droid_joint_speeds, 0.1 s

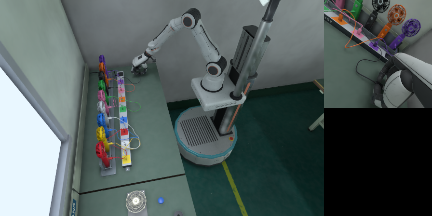R joints 46 33 107 -98 -30 81, 562 -368 15, 4 -1 -100, 100 -9 4, 1, tips 25 50 155, 25 82 157, 9 63 93, -14 59 83, -31 58 75. Torso joints 479. Base. Camera 688 956 1137, -15 -62 -77, -97 25 -1

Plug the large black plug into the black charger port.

[0.00, 0.00, 0.00, 0.00, 0.00, 0.00, 1.00, 0.000, 0.000, 0.000, 0.000, 0.000, 0.000, 0.000, 0.000, 0.000, 0.000, 0.000, 0.000, 0.000, 0.000, 0.000, 0.000, 0.000, 0.000, 0.00]
